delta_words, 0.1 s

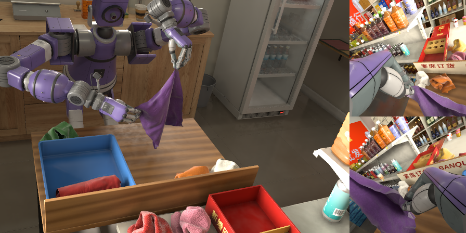R -30 713 1167, 75 38 54, 59 -1 -81, 0, tips 13 41 125, 19 50 126, 4 48 126, -12 47 122. L 95 533 1241, 6 99 -16, -87 13 47, 0, tips 15 -39 125, 20 -51 126, 4 -48 126, -13 -47 121. Base. Camera 927, 8 52 85, 99 -16 0

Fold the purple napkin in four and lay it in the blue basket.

R left 8 up 8 away 10 tipnear 5 ccw 3 tipleft 6t504520492i500487495m501494497r500501500 L right 9 down 8 away 15 tipaway 1 cw 4t502478491i500512495m501506497r500500500 B500500500
